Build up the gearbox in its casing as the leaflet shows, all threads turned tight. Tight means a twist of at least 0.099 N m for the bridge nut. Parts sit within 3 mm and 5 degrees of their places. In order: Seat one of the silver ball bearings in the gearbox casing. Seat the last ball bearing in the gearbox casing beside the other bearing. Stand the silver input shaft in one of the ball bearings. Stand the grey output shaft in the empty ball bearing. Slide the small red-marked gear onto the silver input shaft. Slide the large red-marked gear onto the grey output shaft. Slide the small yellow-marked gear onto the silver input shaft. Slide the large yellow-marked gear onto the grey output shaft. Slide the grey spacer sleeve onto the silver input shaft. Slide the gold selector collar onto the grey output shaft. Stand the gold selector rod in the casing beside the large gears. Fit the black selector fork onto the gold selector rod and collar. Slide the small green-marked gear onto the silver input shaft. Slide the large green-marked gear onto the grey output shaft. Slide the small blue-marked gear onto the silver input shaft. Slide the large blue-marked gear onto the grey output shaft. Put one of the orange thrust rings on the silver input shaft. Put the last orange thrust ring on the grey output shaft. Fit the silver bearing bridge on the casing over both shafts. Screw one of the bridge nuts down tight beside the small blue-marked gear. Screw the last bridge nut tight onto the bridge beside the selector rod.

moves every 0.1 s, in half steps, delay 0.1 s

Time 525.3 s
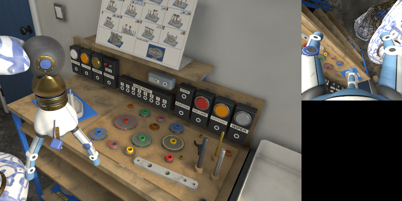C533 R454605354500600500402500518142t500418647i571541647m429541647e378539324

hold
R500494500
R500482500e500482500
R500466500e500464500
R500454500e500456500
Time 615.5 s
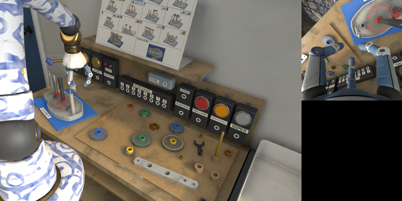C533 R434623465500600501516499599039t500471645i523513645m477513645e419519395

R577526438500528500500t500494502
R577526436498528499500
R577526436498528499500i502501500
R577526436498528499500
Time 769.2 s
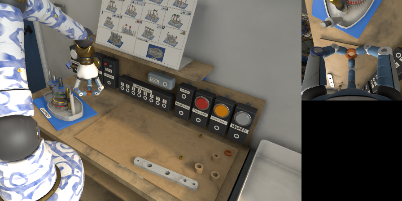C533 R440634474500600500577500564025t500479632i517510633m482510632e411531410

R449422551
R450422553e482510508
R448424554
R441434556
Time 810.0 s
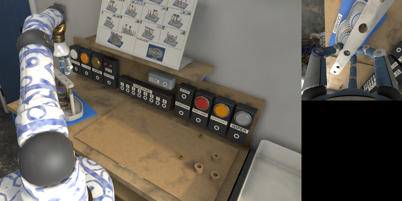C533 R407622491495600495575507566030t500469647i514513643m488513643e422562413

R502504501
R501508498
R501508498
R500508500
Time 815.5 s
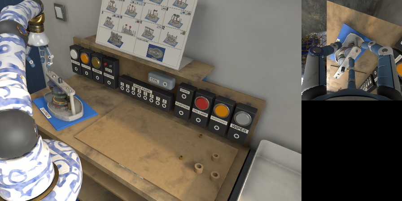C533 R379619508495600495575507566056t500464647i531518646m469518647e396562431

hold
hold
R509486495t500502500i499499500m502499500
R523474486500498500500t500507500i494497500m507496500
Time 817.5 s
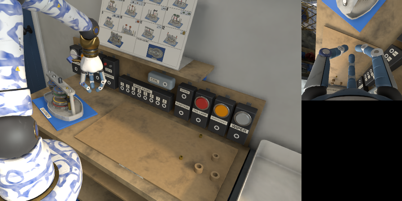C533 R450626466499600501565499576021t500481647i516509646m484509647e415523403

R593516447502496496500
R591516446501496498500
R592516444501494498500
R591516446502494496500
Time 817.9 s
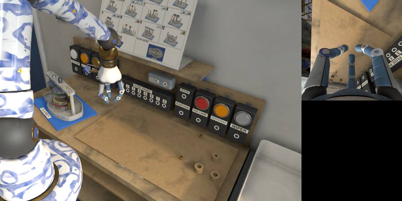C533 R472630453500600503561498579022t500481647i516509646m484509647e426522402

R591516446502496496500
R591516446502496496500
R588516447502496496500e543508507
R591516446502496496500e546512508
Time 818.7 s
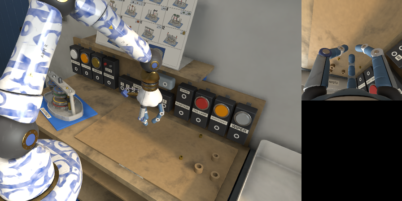C533 R512637429503600505555494583022t500481647i516509646m484509647e449526403

R591518446503496497500
R589520446502496496500
R586530449502494496500
R579540454502494496500
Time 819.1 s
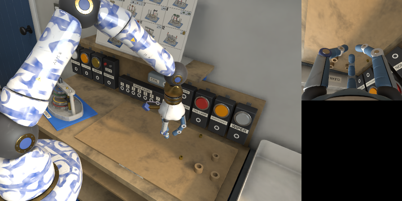C533 R531642418504600507552492585022t500481647i516509646m484509647e463533401

R559548466502496496500
R535548478502498496500
R515538489
R506524496
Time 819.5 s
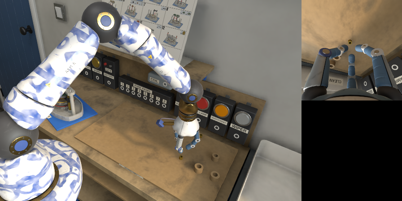C533 R540652412505600508550490586022t500481647i516509646m484509647e473540401

R500512500
hold
R500500500
R500500500
hold
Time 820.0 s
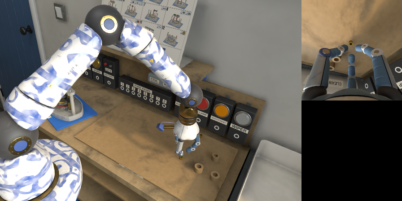C533 R540654412506600508550490586022t500481647i516509646m484509647e474540401

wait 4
R499498502
hold
hold
hold
R498506499501486498500
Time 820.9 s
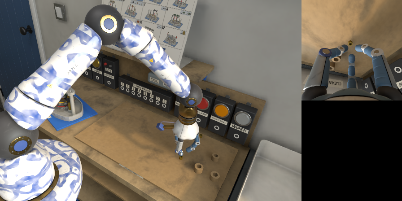C533 R540654413506600508550490586022t500481647i516509646m484509647e474540401

R496514498499472497500
R496516498499466497500
R498514499499466497500
R498514499497466497500
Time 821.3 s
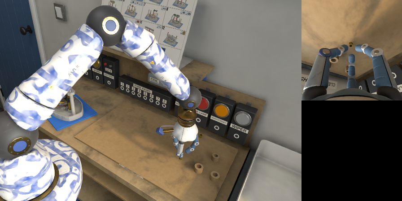C533 R540657412506599509531490594022t500481647i516509646m484509647e476540399

R499514502497468497500e506506500
R500518500499480497500e507510503
R500520500500492500500
R498518499
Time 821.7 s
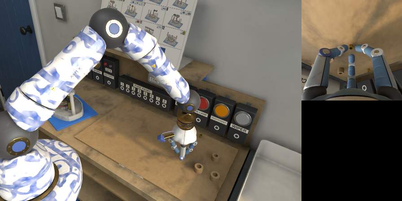C533 R540660412506599509513491599022t500481647i516509646m484509647e478542399

R500512500
hold
R500500500
hold
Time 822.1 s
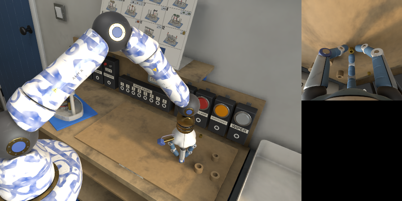C533 R539662412505599509512491599022t500481647i516509646m484509647e478543399

hold
Rt500503500i498499500m503499500
Rt500505500i496498500m505498500
Rt500505500m505497500
Rt500505500i496498500m505497500
Rt500505500i496498500m505497500
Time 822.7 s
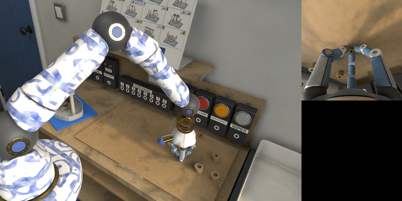C533 R539662412505599509513491599013t500486647i513508646m488507647e478543399

Rt500503500i496498500m503498500
Rt500503498i497498498m504497497
Rt500506496i493496495m508495494
R500500500t500507496i492495495m509494494
R500488500m508495495
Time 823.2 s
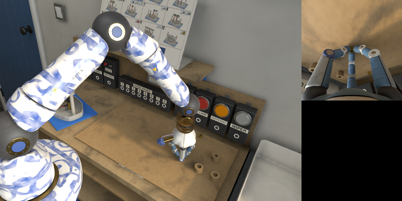C533 R539662412505599509513491599009t500488647i512507646m490506647e478543399

R499474502
R491458505
R480444511500502500500
R457440526500504500500
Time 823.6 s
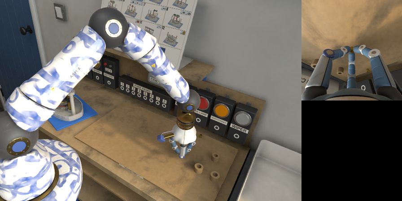C533 R539657413506599509512491599009t500488646i511507646m490506646e476540398

R434446540499504502500
R419458549499504502500
R415470554499504502500
R413478555501504503500
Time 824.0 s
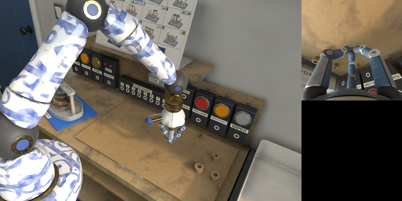C533 R526646421506599509515491598008t500488646i511507646m490506646e463531399

R413480555501504503500e435476510
R411480554499506502500
R410482556499506502500
R412482557
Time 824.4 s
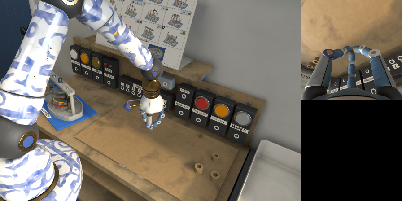C533 R507641433506599509519490598008t500488646i511507646m490506646e448525401

R413480555501504503500
R411482554501504503500
R411482554500504500500
R413482555500504500500
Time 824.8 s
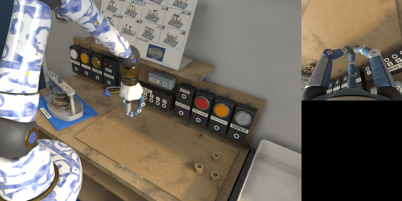C533 R485637446506599509523490597008t500488646i511507646m490506646e434521400

R410480556501504503500
R413480555501504503500e454500503
R414482553501504503500e452502506
R410482556501504503500e457504506
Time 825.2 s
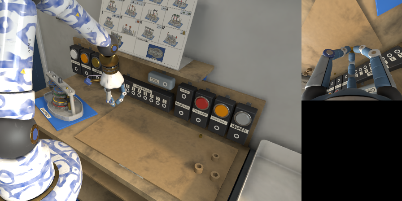C533 R466632459505599509526490596008t500488646i511507646m490506646e423521401

R411480554499506502500
R411480554
R411482554502504501500
R413482555502504501500
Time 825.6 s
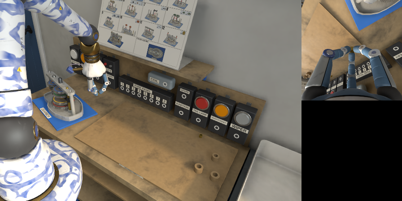C533 R449629469505600508529491595008t500488646i511507646m490506646e417522402

R413482555501504503500
R410482556501504503500
R410480556502504501500
R414480553502504501500
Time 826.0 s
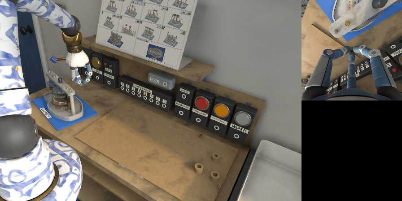C533 R430625481505600509533490594008t500488646i511507646m490506646e409526405

R413482555501504503500e460532525
R413482555501504503500
R411484554502504501500
R411486554502506501500m507496496
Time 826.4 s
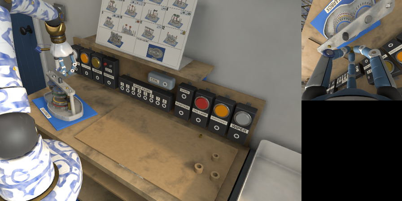C533 R408620495505599509536490593008t500488646i511507646m490506646e398535413

R414492553
R429504547501504503500
R446512536
R468516521
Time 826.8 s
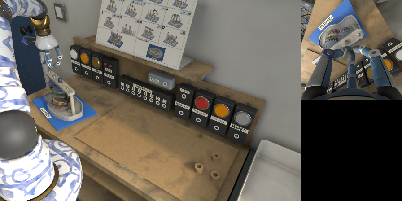C533 R391620506505600508540490591009t500488646i511507646m490506646e394546421

R483514510502500501500
R494508504
R498502504
hold
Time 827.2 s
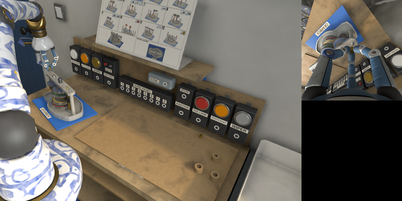C533 R388622508505599509540490591009t500488646i511507646m490506646e393549422

hold
hold
hold
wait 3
R497506503496500498500
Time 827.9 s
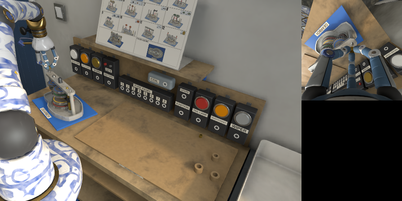C533 R388622508505599509540490591009t500488646i511507646m490506646e393549422

R493510506493500497500
R495512507493500497500
R499510502
R501506498
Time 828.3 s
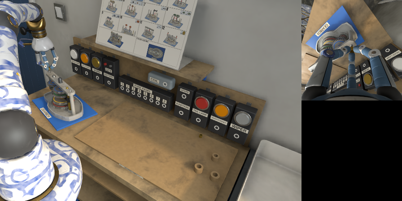C533 R387624509507600505540493591009t500488646i511507646m490506646e393554425

R500504500
hold
R500500500
hold
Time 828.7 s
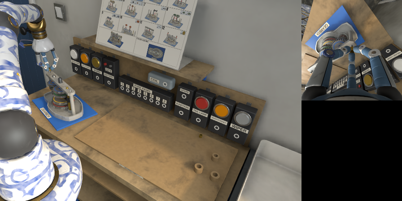C533 R387625509506600505540493591009t500488646i511507646m490506646e393554426

hold
hold
R500504500
R500510500
R500512500
